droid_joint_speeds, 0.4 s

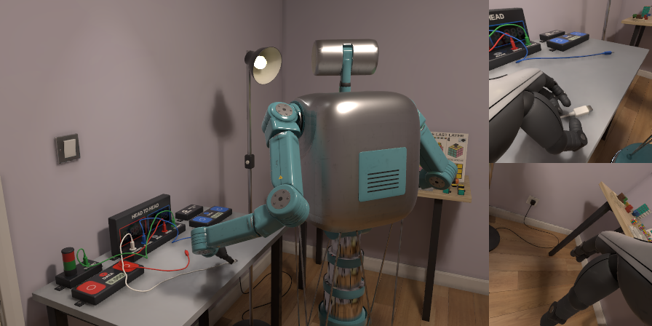R joints -14 38 -7 104 21 -43 20, 367 -360 -12, 0 0 -100, 100 0 0, 96, tips 15 -12 123, 21 106 124, 4 106 125. L joints -47 12 45 96 102 -68 -49, 109 399 33, 8 -63 -77, -99 -13 0, 13, tips 17 -27 107, 18 -67 108, 6 -43 74. Torso joints 378. Base. Camera -1035 806 657, 90 -37 -23, -38 -92 -1

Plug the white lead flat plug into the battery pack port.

[0.00, 0.00, 0.00, 0.00, 0.00, 0.00, 0.00, 0.00, 0.000, 0.000, 0.000, 0.000, 0.000, 0.000, 0.000, 0.000, 0.000, 0.10, 0.00, -0.12, 0.02, -0.11, 0.09, 0.10, 0.86, 0.000, 0.000, 0.000, 0.000, 0.000, 0.000, 0.000, 0.000, 0.000, 0.000, 0.000, 0.000, 0.000]
